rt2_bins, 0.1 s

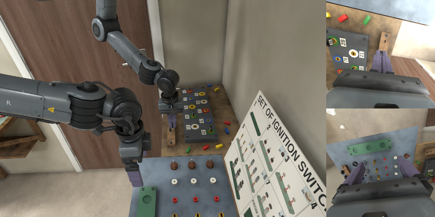R 90 -237 185, 0 0 -100, 0 100 0, 94. L 180 71 69, 0 0 -100, -100 0 0, 6. Base. Camera 211 -603 652, -8 80 -59, 99 2 -10

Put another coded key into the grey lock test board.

0 128 128 128 128 128 128 0 136 144 128 128 128 128 255 128 128 128
